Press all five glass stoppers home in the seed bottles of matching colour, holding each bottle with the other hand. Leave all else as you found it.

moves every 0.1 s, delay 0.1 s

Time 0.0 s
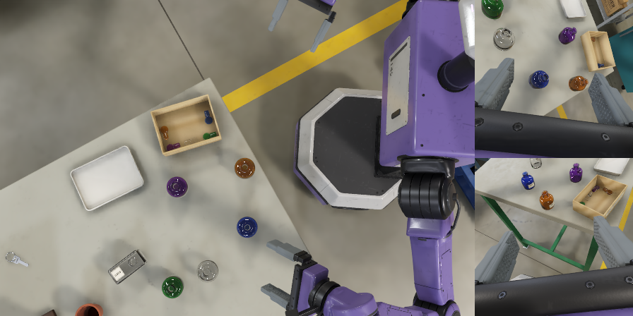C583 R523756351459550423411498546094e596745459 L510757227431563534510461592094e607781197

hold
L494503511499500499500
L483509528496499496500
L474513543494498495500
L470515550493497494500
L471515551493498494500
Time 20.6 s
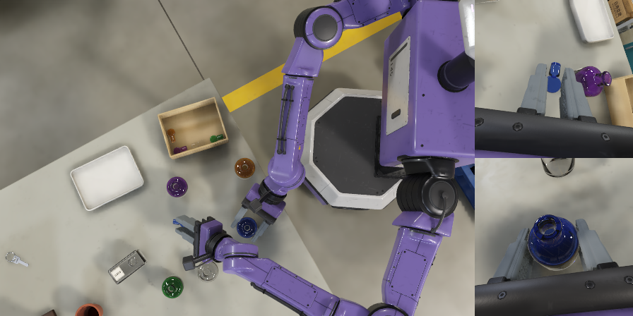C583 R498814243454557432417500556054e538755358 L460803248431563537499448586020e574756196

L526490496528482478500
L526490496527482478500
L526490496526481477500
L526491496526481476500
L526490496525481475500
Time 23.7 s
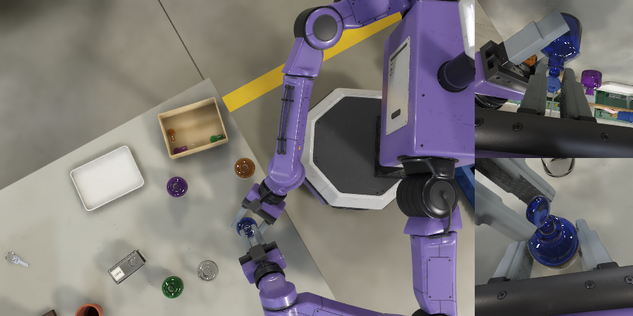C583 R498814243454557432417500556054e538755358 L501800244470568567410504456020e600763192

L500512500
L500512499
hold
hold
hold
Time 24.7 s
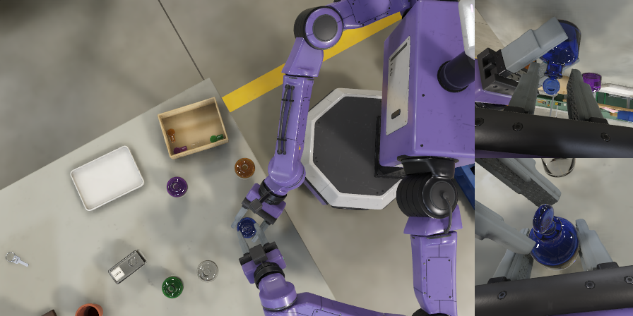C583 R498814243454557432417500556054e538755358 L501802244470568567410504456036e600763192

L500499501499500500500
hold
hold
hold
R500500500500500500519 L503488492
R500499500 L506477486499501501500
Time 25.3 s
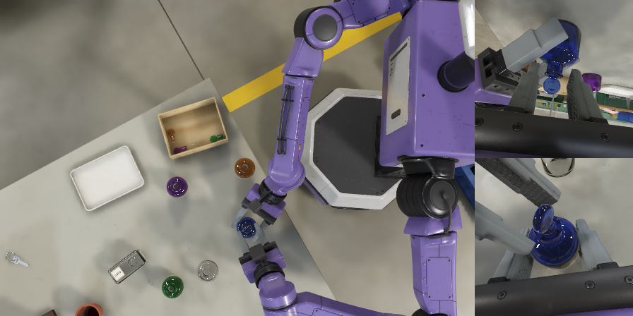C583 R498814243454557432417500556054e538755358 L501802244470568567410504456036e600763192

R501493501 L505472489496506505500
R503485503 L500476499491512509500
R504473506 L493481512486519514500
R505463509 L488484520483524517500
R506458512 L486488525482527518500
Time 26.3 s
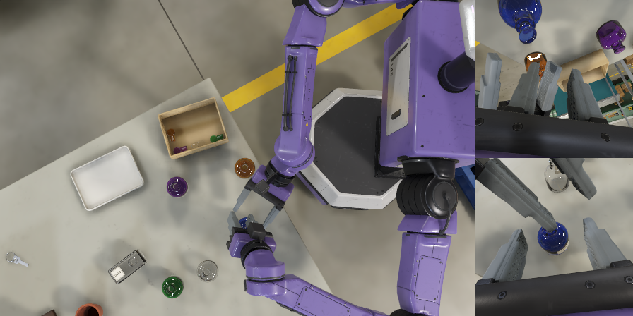C583 R502794255456557431415500553056e536740373 L495787254477581553410461519036e584757193

R507500564500493499500 L484500529484532515500
R507500563501493499500 L485501528484532514500
R507500563501493499500 L484501527485533513500
R507500559500494500500 L484501528485533512500
R505501541500496500500 L484500528486534511500
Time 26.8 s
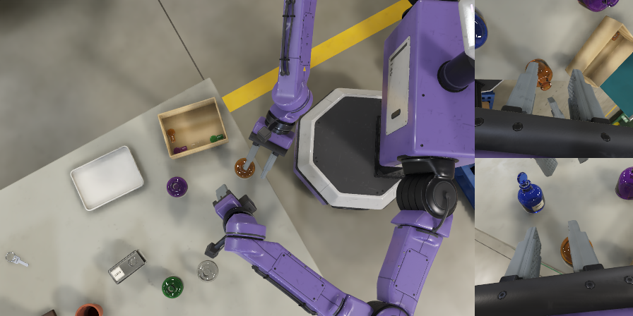C583 R505793286464557426410500543036e539736408 L486787268482590541448456574039e564748201

R503501520 L484500528486534510500e465487524
L484501527486534509500e466489526
L484502526487535508503
L484502527487536507500
L485503527487536507500
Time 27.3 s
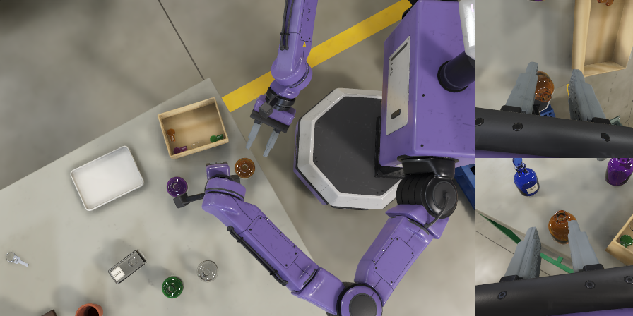C583 R506793294466557425409500541036e541735413 L479788281488595528502472596042e548742213

L486506526488536506500
L486510524489536505500
L487514523489537503500
L487517522489537502500
L488519521490537501500
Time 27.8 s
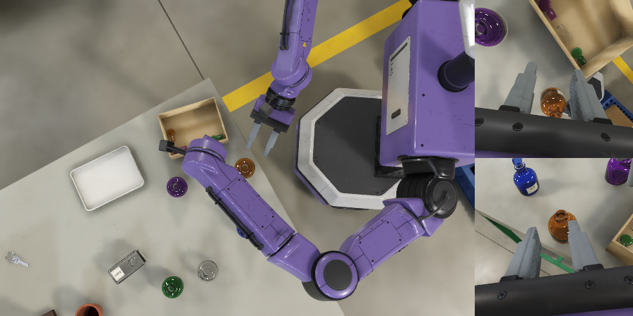C583 R506793294466557425409500541036e541734413 L473791291493599516553490584042e538738226

L489521520490537500500
L489523520491537500500
L489522518492535499500
L493515512495524499500
L497506506497512500500
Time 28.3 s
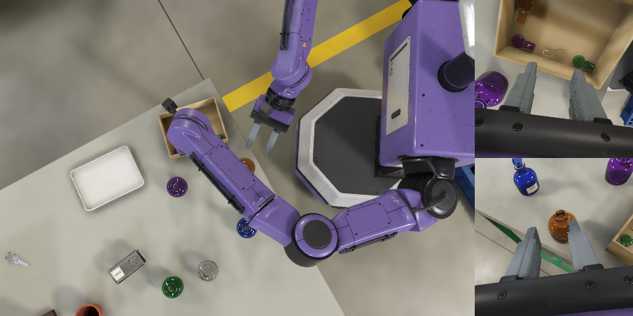C583 R506793294466557425409500541036e541734413 L467801300499600502591499541042e530739243

hold
hold
hold
L500509501500501500500
L501518501
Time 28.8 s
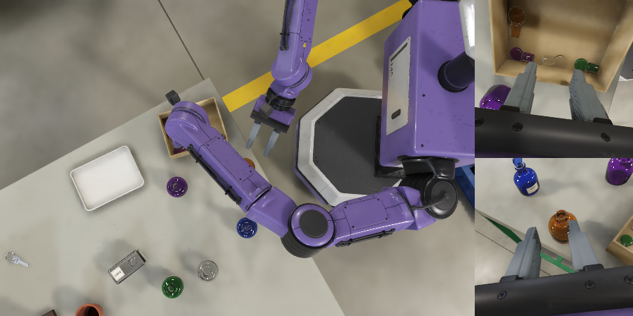C583 R506793294466557425409500541036e541735413 L466803302500600500595500531042e529739246

L502527501500502500500
L501528500
L501524500
L500517500
L500512500
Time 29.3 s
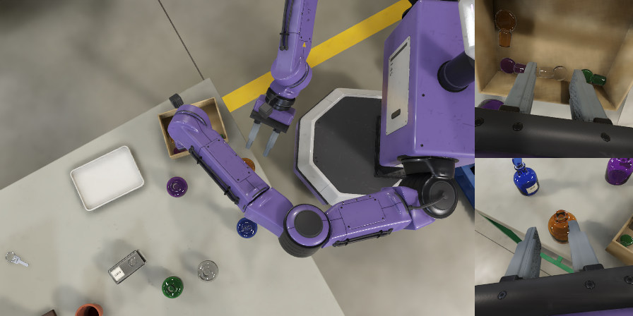C583 R506793294466557425409500541036e541735413 L467813302500600500596500529042e528744246

L500509500
L500506500
hold
hold
hold
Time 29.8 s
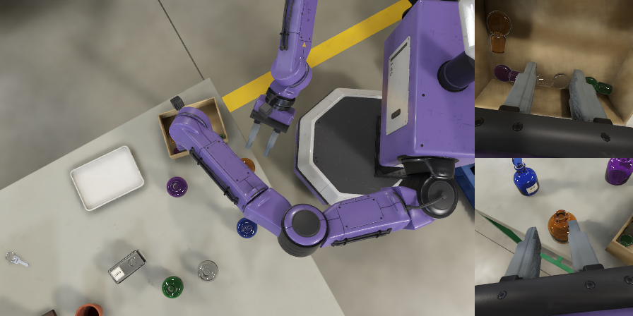C583 R506793294466557425409500541036e541735413 L467817302500600500596500529042e527746246

L500500500500500500491
hold
hold
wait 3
L500492500
L500482501
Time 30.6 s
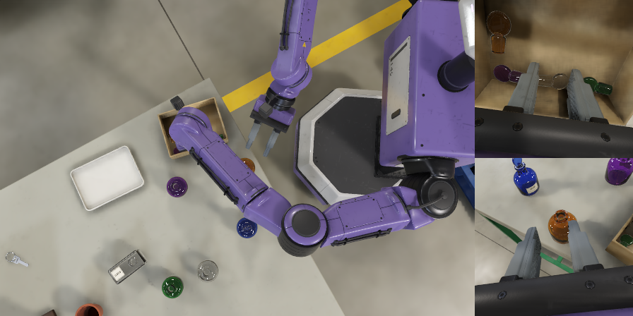C583 R506793294466557425409500541036e541735413 L467817302500600500596500529037e527746246

L499468502
L499459501500498499500
L499456489500491499500
L500460473500483500500
L500472456500477500500
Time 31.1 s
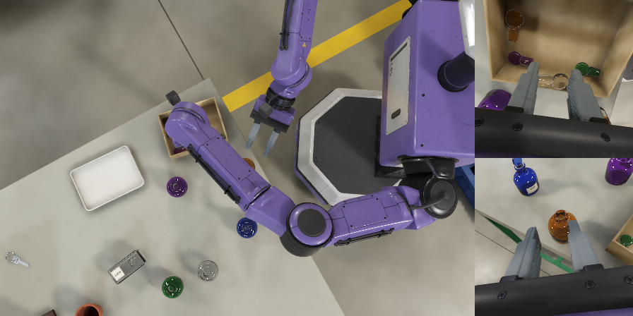C583 R506793294466557425409500541036e541735413 L466803302500600500594500533037e529739246

L501483446500474500500
L501493441500472499500
L502500441500472499500
L501510445500473499500
L501520451499473500500
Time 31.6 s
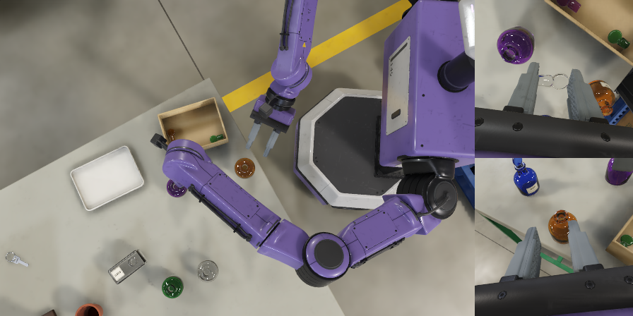C583 R506793294466557425409500541036e541735413 L467795278500600501573500568037e536736231

L501533459499474500500
L501541468499477500500
L500543480500484500500
L500539490500491500500
L501528497
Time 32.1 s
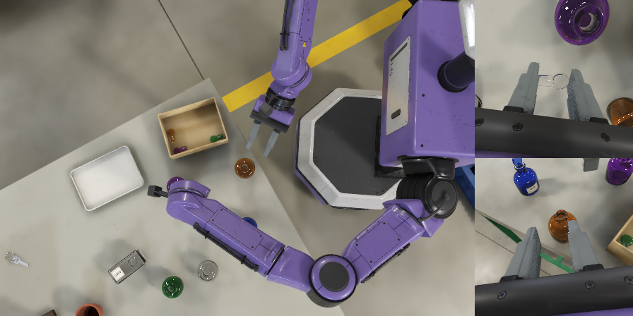C583 R506793294466557425409500541036e541735413 L467810260500600500543500590037e540743221

L501517499
hold
L500503500
hold
hold
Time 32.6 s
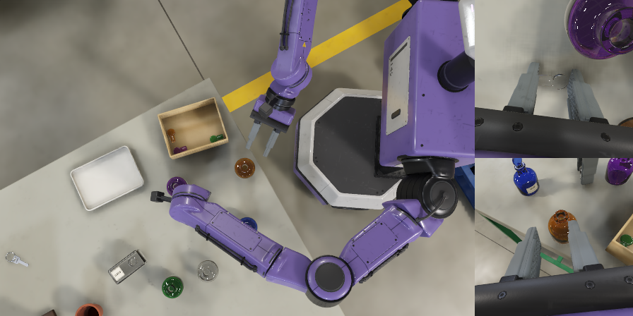C583 R506793294466557425409500541036e541735413 L467818259500600500540500592037e540746221

hold
L500499500500500500510
L500499500500500500508
hold
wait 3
R491500492 L500497500500500500504
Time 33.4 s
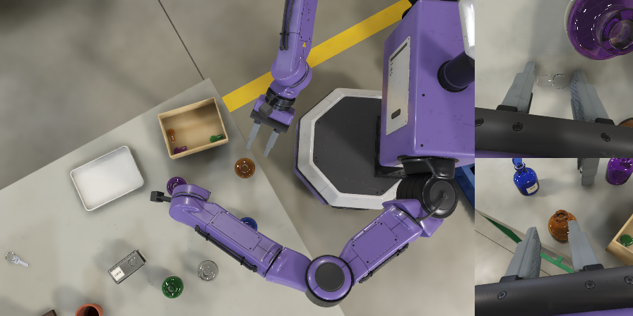C583 R506793294466557425409500541036e541735413 L467818259500600500540500592045e540746221

R475500478 L500490500
R461500465 L500481498500500502500
R455500458 L501472495501498506500
R453499457 L501463488501496512500e523493476
R453499458 L502455482502493519500
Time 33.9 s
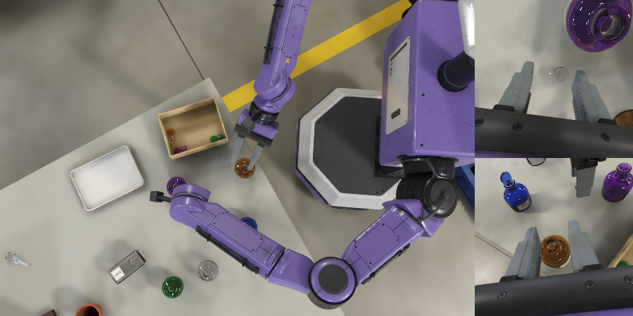C583 R494794283467558425409500541036e537733399 L467812259497600500540501592049e542744219

R456504461 L503455473503491524505
R459515464499500500500 L505462466505490527500
R464528468 L508474459506490527509
R468540472 L510484453507491527500
R477538480 L512493449507492527508
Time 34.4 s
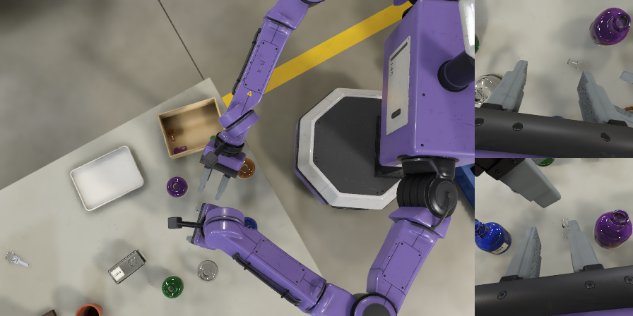C583 R475798266467558425408500540036e533751379 L469794246461592503525508596064e563746201

R487523490 L513499447508492527500
R495508497 L513506449508492527500
L512516453509492527500
L509518465507494522500
L505513480505497513500
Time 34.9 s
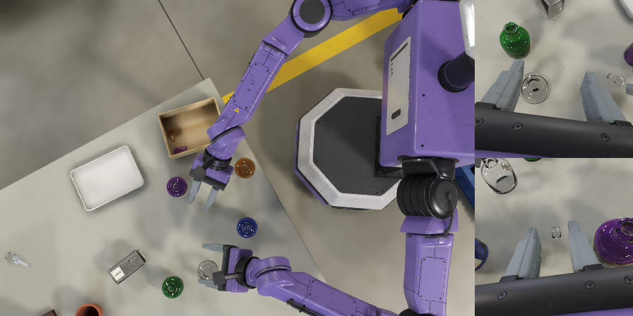C583 R469808260467557425409500540036e535762369 L475794222425566505510503600072e595763192

hold
hold
hold
hold
R500505498 L498511501
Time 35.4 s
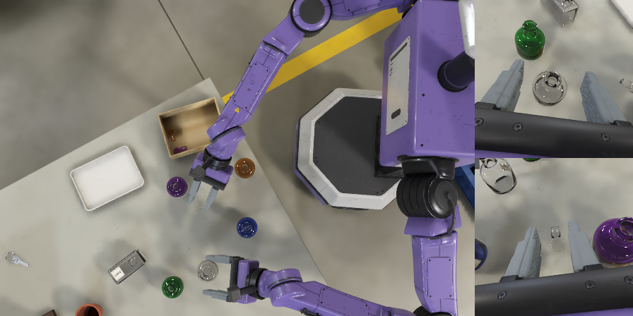C583 R469808260467557425409500541036e535762369 L476798218418557506507500600072e602767193

R499511496 L495522502
R498514495 L492532502
R497513496 L490534501
R499512497 L491530501
R499510499 L493523501
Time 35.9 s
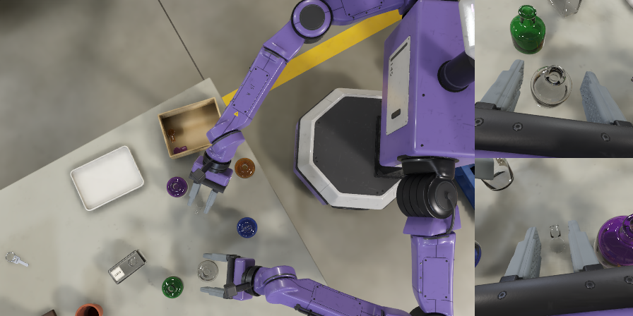C583 R468813259467557425409500541036e536766366 L473809218418557506507500600072e597765192

R500506500 L497513501
L499506501
hold
hold
hold
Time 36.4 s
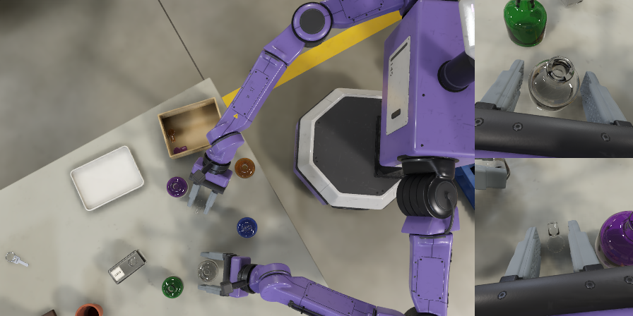C583 R468815259467557425409500541037e536767365 L471814218418557506507500600072e595765192

R500500501500500500464 L500499500500500500460
L500499500500500500460
L500499500500500500460
L500500500500500500490
L500500500500500500490
L500500500500500500490
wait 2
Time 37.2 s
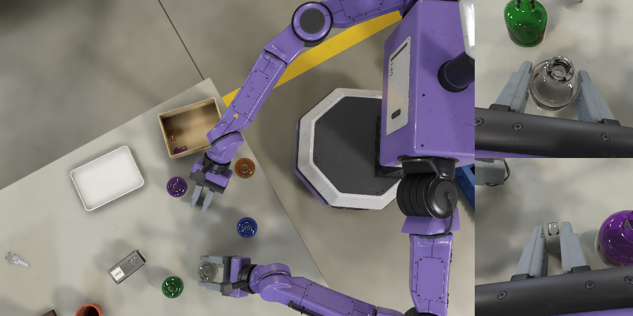C583 R468815259467557425409500541021e536767365 L471814218418557506507500600054e595765192

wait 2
R501487500500501499500
R501475501499503496500
R502471505496509488500
R503477508492514479500
R503483511490519473500
R504486512489521470500e497482512
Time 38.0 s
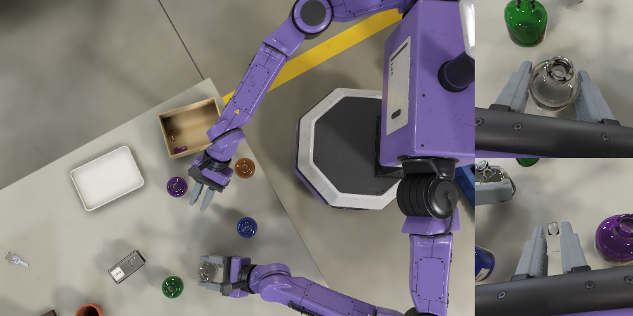C583 R469807260467558426414514549021e535761368 L471814218418557506507500600054e595765192

R504487512489522469500
R505487512490523468500
R505487511490523468500
R505487512490523468500 L500498501
R505487512490523469500 L500489502500501500500
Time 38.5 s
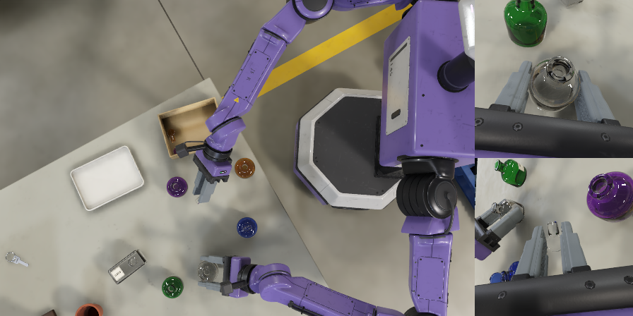C583 R470800265470561427454558567021e534753374 L471814218418557506507500600054e595765192

R504487512491524469500 L501477505499503499500
R505487512491524469500 L502464515499509498500
R505487512491524469500 L503456526499516497500
R505486512491524469500 L503456537499521496500
R504487512492524469500 L503461543499523496500
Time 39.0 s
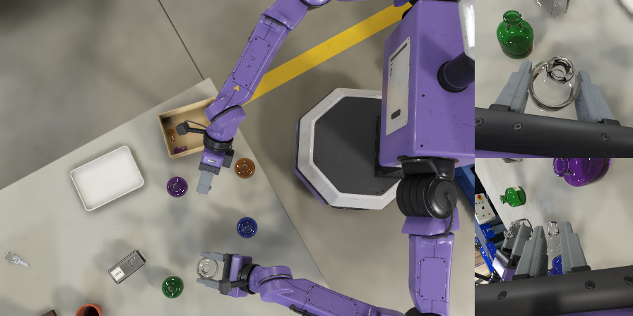C583 R473794271474564428520576561021e534745380 L472801224421560516520500598054e595764192

R504487512492525469500e503482507 L503471549499524497500
R505487512492525470500 L504481554500524498500
R505487512493525470500 L505490560500524499500
R505487512493525470500 L506497563500524499500
R505487512493526470500 L506501563501524500500
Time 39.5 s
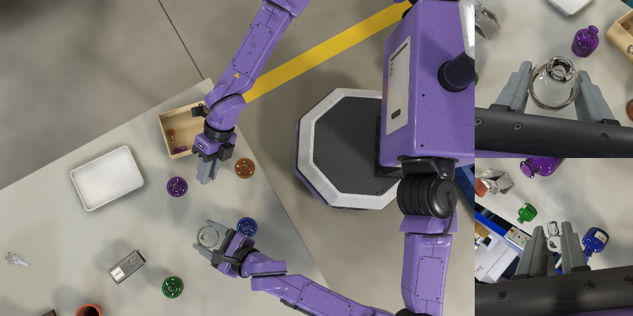C583 R474788276477567429570562536021e535738383 L473791245433563539551500586054e588760193

R505487512493526470500 L506505561502524501500
R504486512494526470500 L506513557503524502500
R505487512494525470500 L507523552503524502500
R504491510495523473500 L506533547503523503500
R503498509496520478500 L505538540504521503500
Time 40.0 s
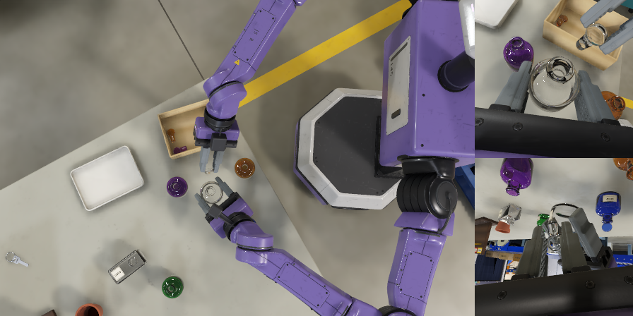C583 R477782282481570431597522495021e537731386 L476795272452561563579499561054e575754196

R502508506498513486500 L503529526503514502500
R501516503499506493500 L502514512
R501514500
R501507500
hold
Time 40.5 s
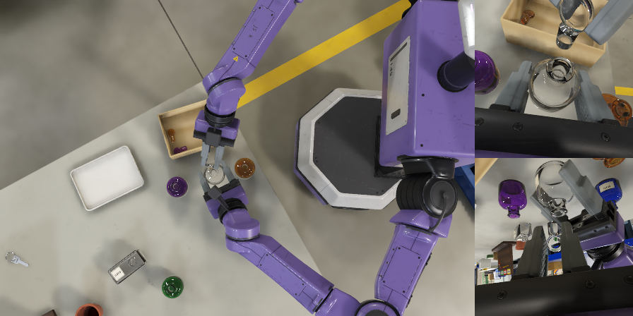C583 R477786284483571432597500476021e537731387 L477805283464557574590500544054e566754199

L500501500
hold
R501500499
R502501497498500498500
R504503494496500496500
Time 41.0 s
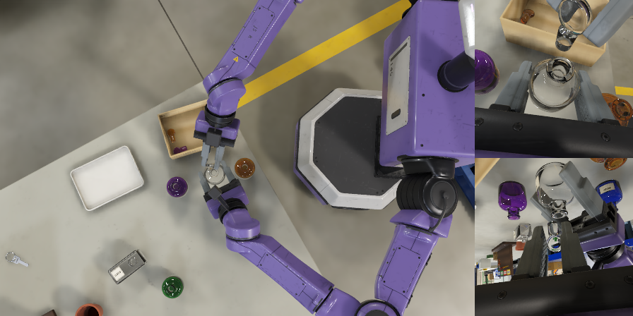C583 R477786284483571432597500476021e537731387 L477805283464557573590500544054e566754199

R505505493495500495500
R504506494496500495500
R503507496
R502508498
R501508500
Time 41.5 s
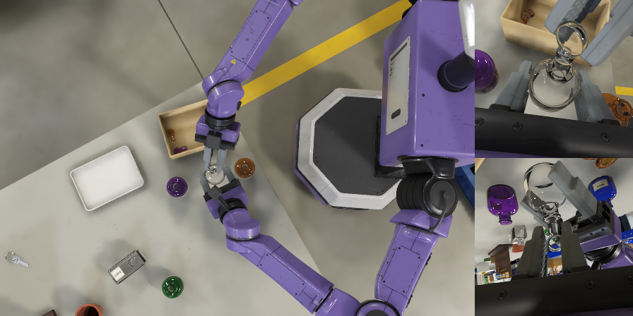C583 R479788282488568428597492477021e536735387 L477805283464557573590500544054e566754199

R501509501
R500509501
R500509501
R500509500
R501510501
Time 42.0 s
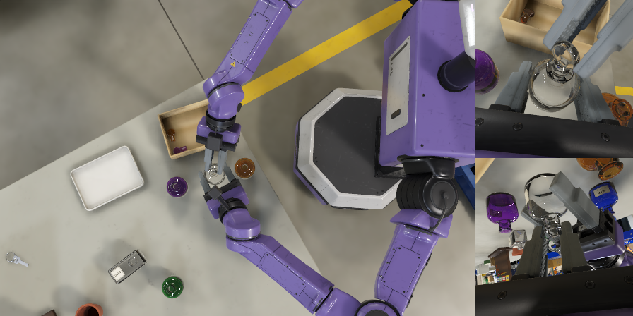C583 R479792282488568428597492477021e535738387 L477806283464558573590500544054e566754199

R501512501 L500497500
R501512501
R500511501
hold
hold
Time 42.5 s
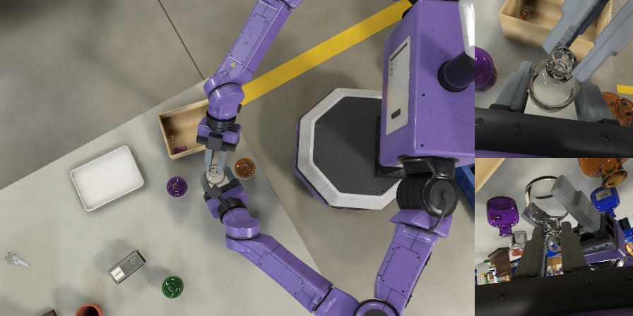C583 R479794282487567427597493477021e535739388 L477807283464558573590500544054e565754199

hold
R501501500e502494495
R501495500502500499515
R502495500
hold
R500498500
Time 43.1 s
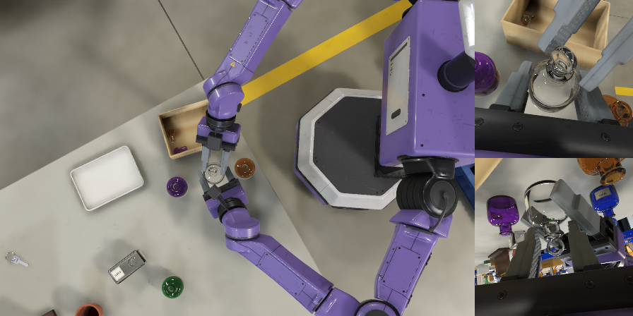C583 R479793282488568427597492477036e535737387 L477804283463557573590500544054e566754199

hold
hold
hold
hold
R502487509
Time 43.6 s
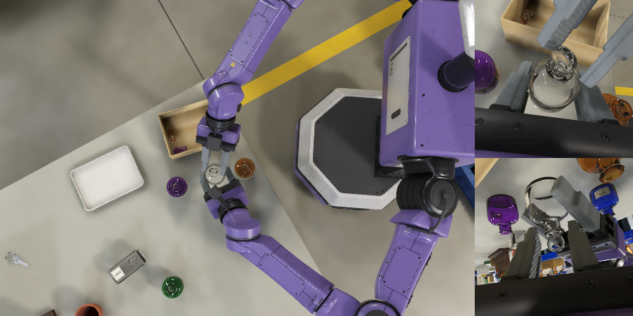C583 R479793282488568428597492477036e535737387 L477805283464557573590500544054e566754199

R504477517500499501500
R505474520501495508500
R507482516502489515500 L500498498500499500500
R508491511504483523500 L498491484499492499500
R509497507505479528500 L496483467497484498500
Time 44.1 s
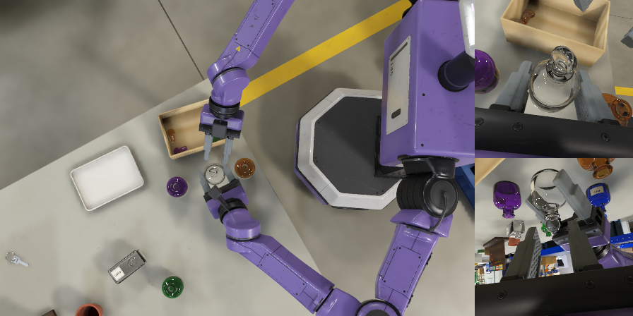C583 R481785288486567428599505485036e537731394 L477805283463557573589500545054e566754199

R509500504506477531500 L495480452496478497500
R510499504507477532500 L494483445496474497500
R509500505508477532500 L494490440497472498500
R509500505508477532508 L493496436498471499500
R509501505509477531500 L493499434499471500500
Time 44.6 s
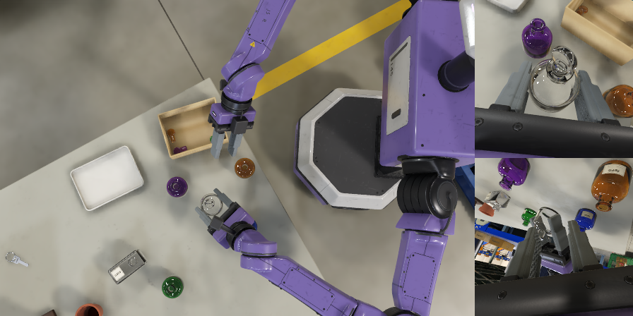C583 R485784291478566428583551522036e539730400 L475798260442562552567500575054e580756194

R509501504509478531515 L493501434499471501500
R509501504510478531500 L494504435500471502500
R509500505510478531507 L495509437500471503500
R509500505511478531500 L496518442501473504500e516507500
R509500505511478531507e509485502 L496526449501475504500
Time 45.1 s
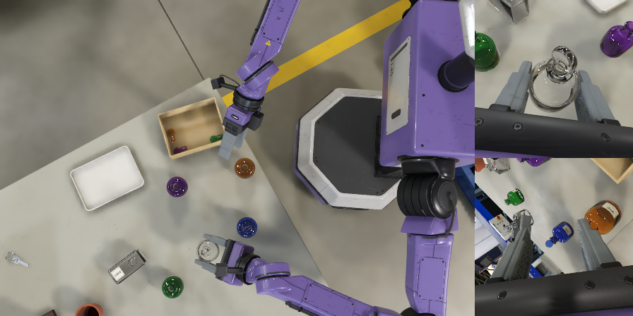C583 R490785293470564429530577557058e542726404 L472801228422560519523500597054e595764192

R509501505512478531500 L497530465501482503500
R509501505512478531507 L499530480500490502500
R509501505513479531500 L500524493500496501500
R509500505514479531500 L501516498
R509500505515479531500 L501508500
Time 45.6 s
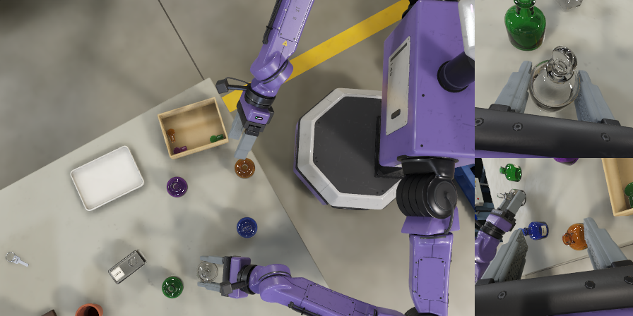C583 R493785295464561430475566571072e546719404 L471812218418557506507500600054e596765192

R509500505515480530500
R509501505515480530500
R509500505515480530500
R509500505516480530500
R508499504516481529500
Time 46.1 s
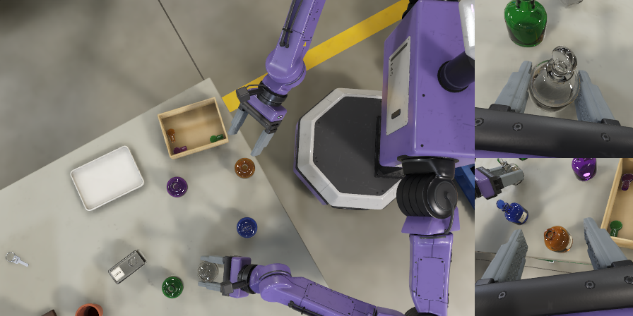C583 R497785297457559431429525566072e550713402 L471814218418557506507500600054e595765192

R505500502511488520500
R502500501505494509500
hold
hold
hold
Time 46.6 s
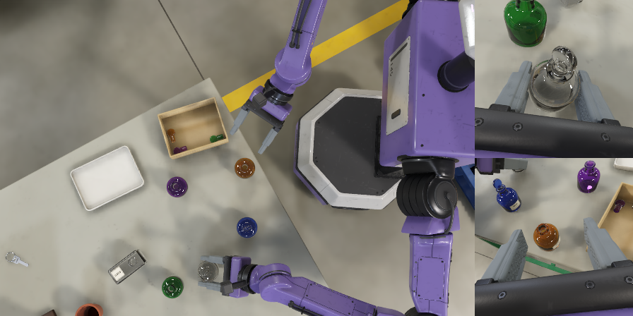C583 R499785298454557432417500556072e550712404 L471814218418557506507500600054e595765192

L500500500500500500518
hold
hold
hold
L500499500
L502493500
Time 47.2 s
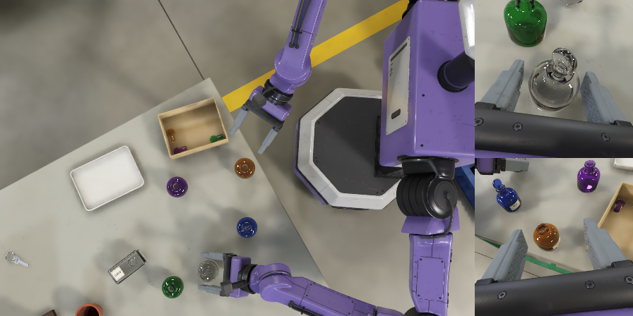C583 R499785298454557432417500556072e550712404 L471814218418557506507500600072e595765192

L504484500
R501500500 L507471500
L509461500
L510456502500500499500
L507455508500499497500
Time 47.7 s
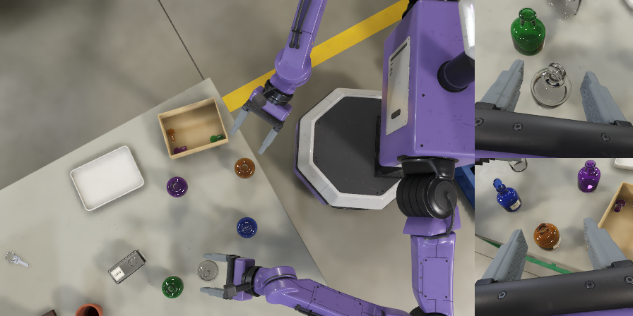C583 R499785298454557432417500556072e550712404 L474803218418557506507500600072e599766193

L500458521502498492500
L492461535503497488500
L486466547503496485500
L484472552503496483494
L483481555503495483500
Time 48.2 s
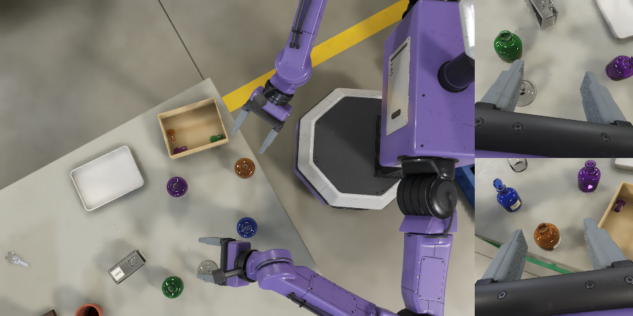C583 R499785298454557432417500556072e550713404 L472785231428569505502495600072e590760192

L483488557503495483488
L483495560503495484500
L483499561502495484482
L482502562502495483500
L482502562502494483491e445479549
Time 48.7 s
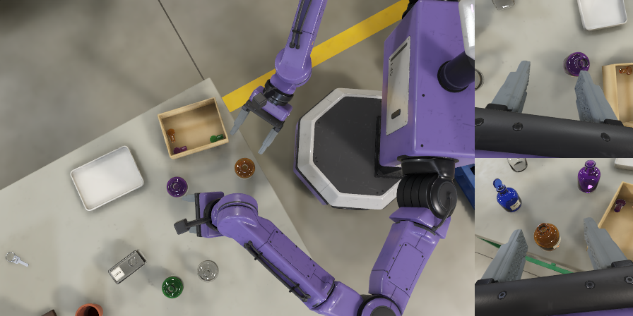C583 R499785298454557432417500556072e550712404 L464781258449586503492492599054e561743203

L482502561502494484500
L483505560501494484496
L484510558501494484500
L486517556501494484500
L487527551501494485500
